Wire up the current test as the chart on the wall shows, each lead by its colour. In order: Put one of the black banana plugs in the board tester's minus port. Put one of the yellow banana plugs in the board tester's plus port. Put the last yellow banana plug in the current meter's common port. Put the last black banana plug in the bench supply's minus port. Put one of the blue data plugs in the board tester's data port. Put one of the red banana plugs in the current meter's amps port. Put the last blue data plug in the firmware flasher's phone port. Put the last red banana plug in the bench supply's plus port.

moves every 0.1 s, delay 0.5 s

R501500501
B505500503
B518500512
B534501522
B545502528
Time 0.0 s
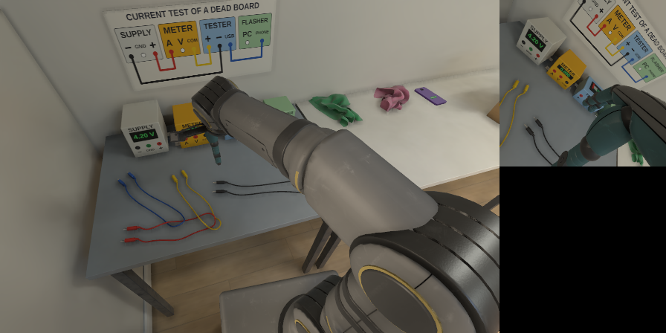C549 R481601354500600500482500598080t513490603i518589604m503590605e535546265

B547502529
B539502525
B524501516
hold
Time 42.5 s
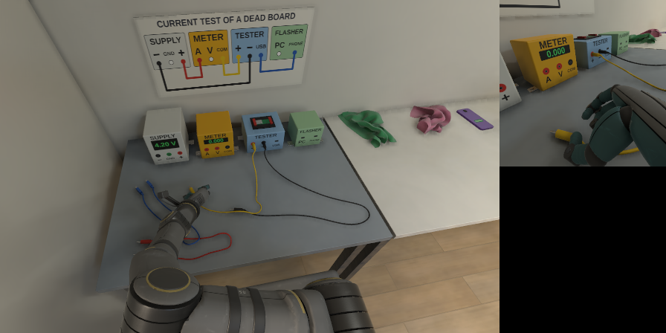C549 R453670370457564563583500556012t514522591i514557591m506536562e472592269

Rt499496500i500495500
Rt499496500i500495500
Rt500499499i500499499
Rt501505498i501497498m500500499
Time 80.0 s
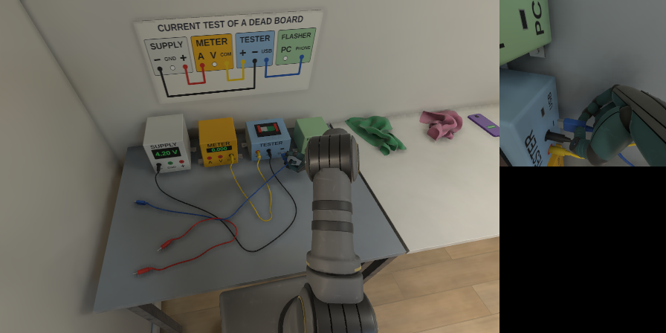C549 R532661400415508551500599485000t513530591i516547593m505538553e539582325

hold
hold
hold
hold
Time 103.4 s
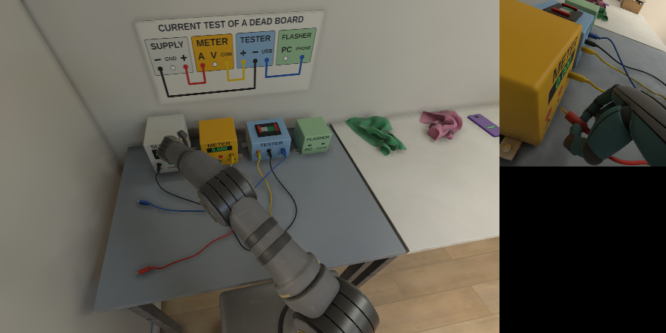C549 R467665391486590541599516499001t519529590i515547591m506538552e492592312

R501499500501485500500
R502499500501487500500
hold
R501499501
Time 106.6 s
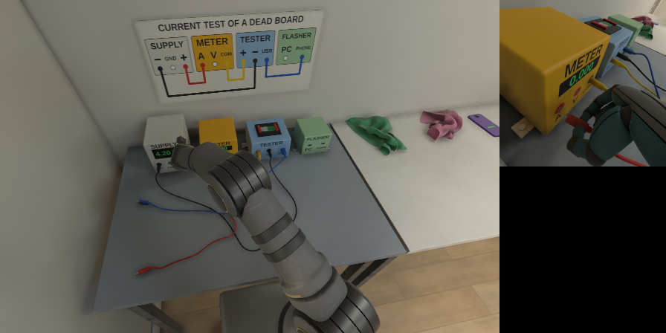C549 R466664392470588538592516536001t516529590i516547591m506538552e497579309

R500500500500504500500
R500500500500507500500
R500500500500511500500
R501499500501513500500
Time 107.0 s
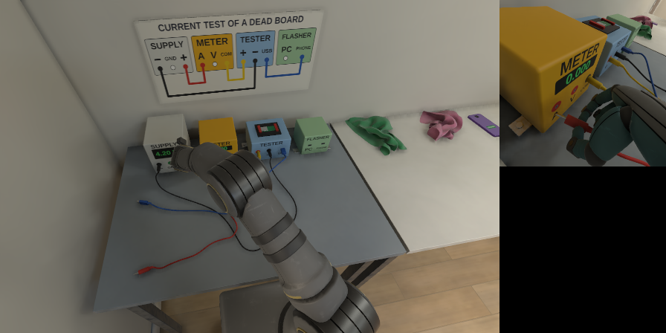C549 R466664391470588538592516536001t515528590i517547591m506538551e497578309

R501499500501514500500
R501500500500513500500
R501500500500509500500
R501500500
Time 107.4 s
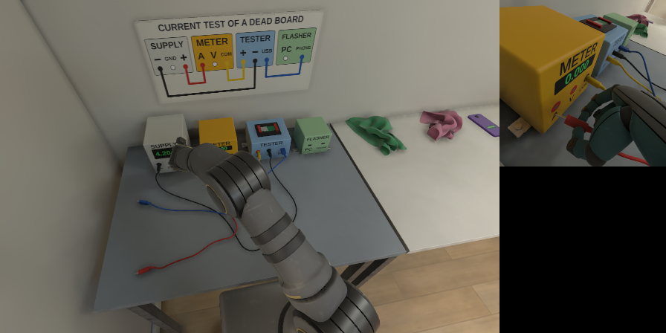C549 R466664391473588540594516530001t515528590i517547591m506538551e496580309

hold
hold
hold
R500499502500501500500
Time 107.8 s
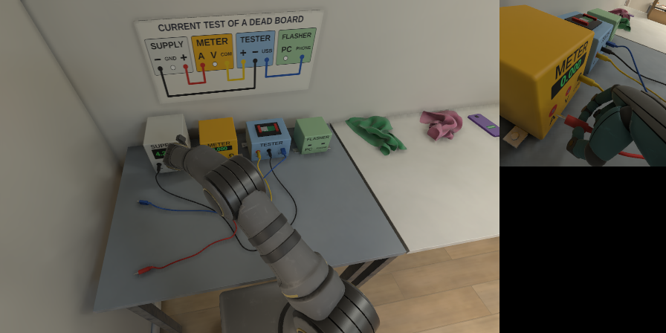C549 R467664391479588543597516516001t515528590i517547591m506538551e495584310

R500498503
R500498505
R500499505
R500499506
R500499505
R500499504
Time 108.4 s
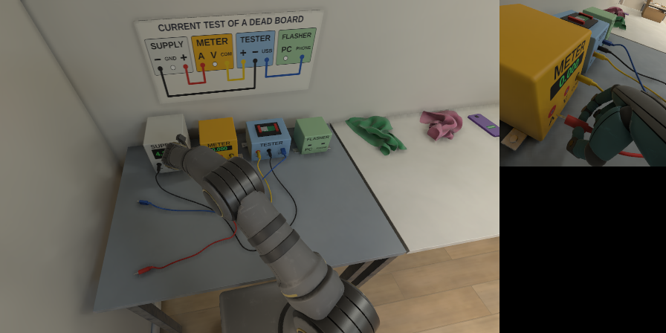C549 R466664392480587544598516514001t515528590i517547591m506538551e494585311

Rt503512494i501488492m500500501
Rt504514493i502486491
Rt504516492i502485489
Rt504519490i503483488
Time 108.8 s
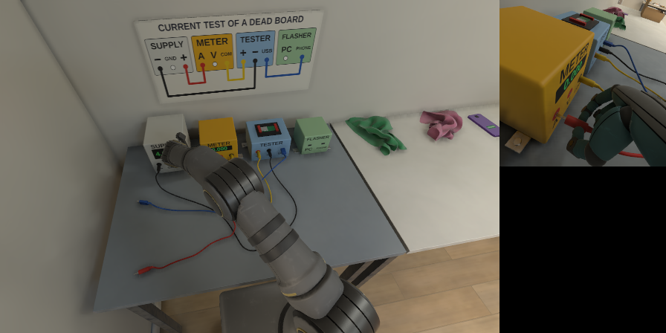C549 R466664393480588544598516514001t515528590i517547591m506538551e494586312

Rt505521488i505482486
R501500501t505521487i504481485
R501500499
R502499497
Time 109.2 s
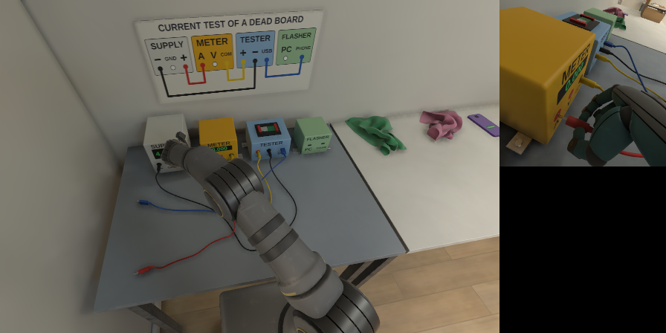C549 R466664394480587544598516514001t514529590i516547591m506538552e494586312

R502499495
R501499495t504520489i504482487
R501499496t503515492i503486490m500500499
Rt503511495i502489494
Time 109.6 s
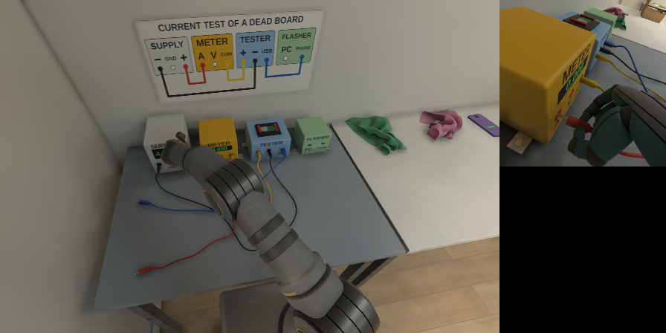C549 R466664394480587544598516514001t514529590i516547590m506538552e494586312

Rt502509496i502491495
hold
Rm500500501
hold
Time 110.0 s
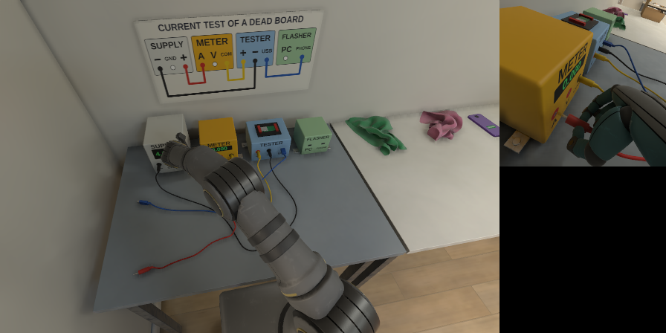C549 R466664392480587544598516514001t515529590i516547591m506538552e495585311

R501500500498498500500
R501501501497496500500
R501501501497495500500
R501501501498496500500
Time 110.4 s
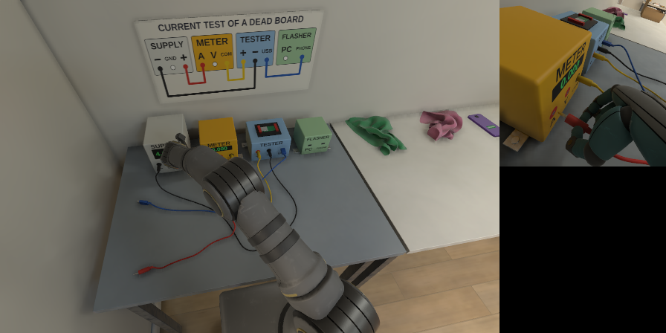C549 R466664392480587544598516514002t516528590i516547591m506538552e495585311

R501501501498497500500
R501500502
R501500503
R501500504500500500500
R500500505
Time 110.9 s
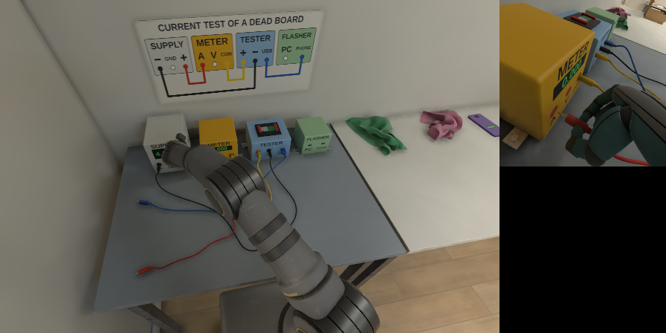C549 R466664392478589541597516517002t516528590i516547591m506538552e495584311

R500499505
hold
hold
hold
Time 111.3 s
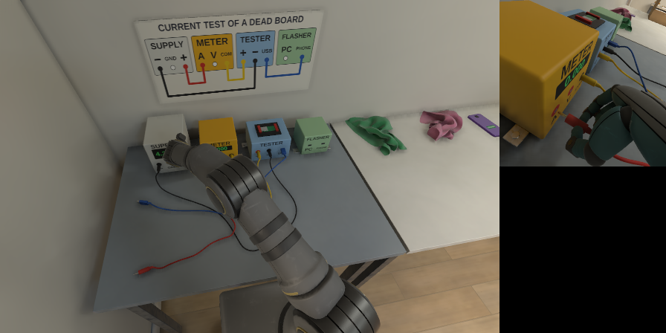C549 R466664392478589539597516519002t516528590i516547591m506538552e496584312

R501499501504501501500t501509496i502492495
R501500501508501502500t500507497i501494496
R500499501513502503500t500505498i500494497
R500499501515502503500t501506498i500493496
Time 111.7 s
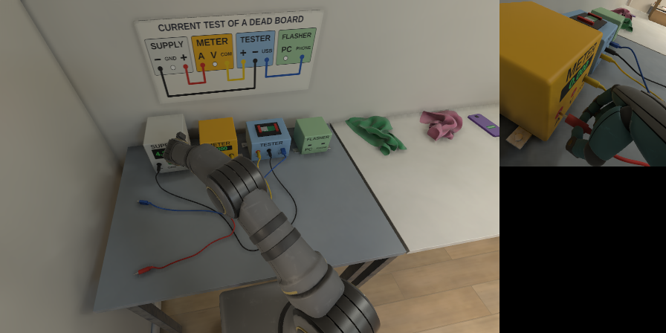C549 R466665394478589539597516519002t516528590i516547591m506538552e496586313

R500499501516503503500t501504499i501496498
R501499502514503503500
R501499502509502502500t501504498
Rt501505498
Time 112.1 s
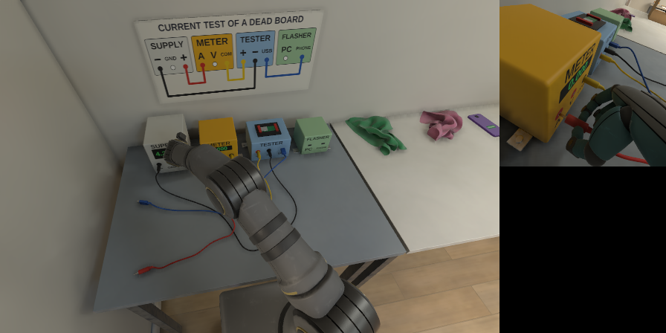C549 R466664394477588543597516519002t516528590i517547591m506538552e495585312

Ri500495497
R500500501t502506498i501494497
Rt502507497
Rt502508497i501493497
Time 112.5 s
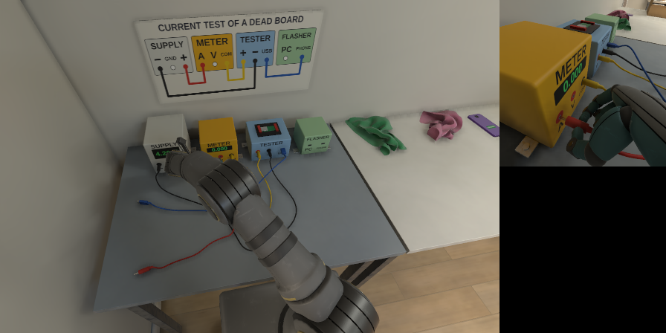C549 R466664395476578558597516519003t515527591i516547591m506538552e492583308

Ri501493496
Rt502513493i502488492m500499501
R501499501500500500500t503520488i504482487
R501499502t504522486i505481485m500500501
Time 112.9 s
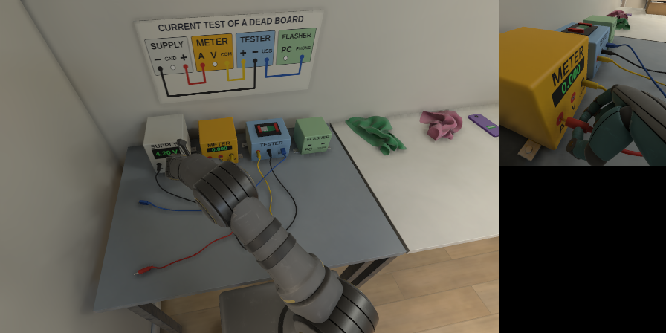C549 R466664395476576561597516518002t515528590i516547591m506538552e492583307

R500499503i505479484
R500499505t504522486m500501499
R500499507
R499499508
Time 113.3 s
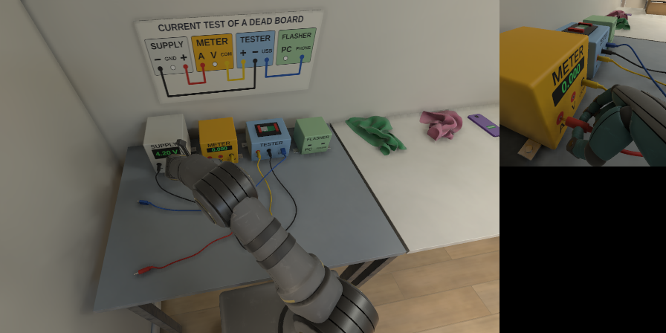C549 R466664395476576561597516518001t515528590i516547591m506538553e492583307

R499500508
R499499509
R499498510
R499498511
